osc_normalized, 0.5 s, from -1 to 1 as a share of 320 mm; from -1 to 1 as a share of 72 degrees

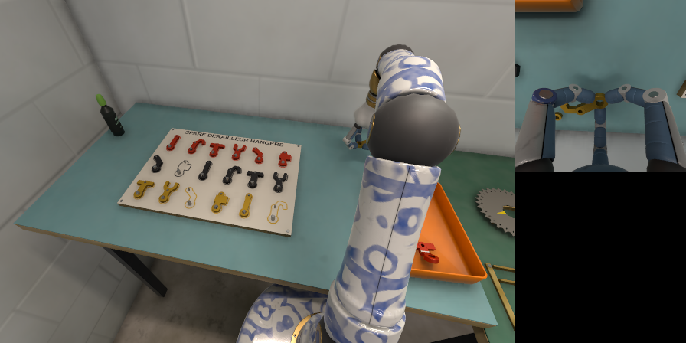R 551 -161 1034, 1 0 -100, 61 79 0, 18, tips 0 -17 131, 14 8 131, -15 9 131. Base. Camera 19 151 1509, 67 0 -74, -1 -100 0

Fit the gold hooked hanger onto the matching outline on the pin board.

[-0.280, 0.336, 0.010, -0.001, -0.001, 0.309, 0.96, 0.000, 0.000, 0.000, -0.005, -0.003, -0.006, 0.004, -0.004, -0.006, 0.000, 0.000, 0.000]
